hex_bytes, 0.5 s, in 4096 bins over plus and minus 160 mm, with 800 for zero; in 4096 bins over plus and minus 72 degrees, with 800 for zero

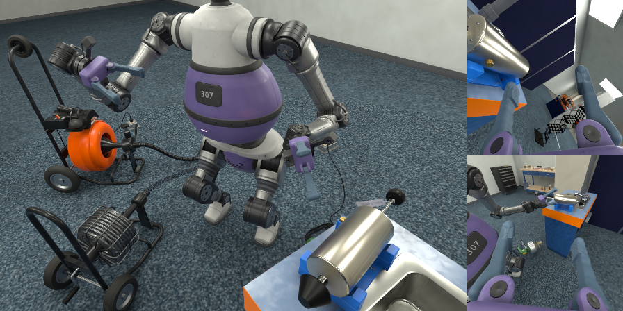R -302 299 748, 90 27 -35, -42 28 -86, 100. L 146 427 495, -6 -19 -98, -25 -95 20, 100. Camera 575, -3 59 80, 100 5 0

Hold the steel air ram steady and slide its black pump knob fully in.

800800800800800800000770608AB2A26A10694000
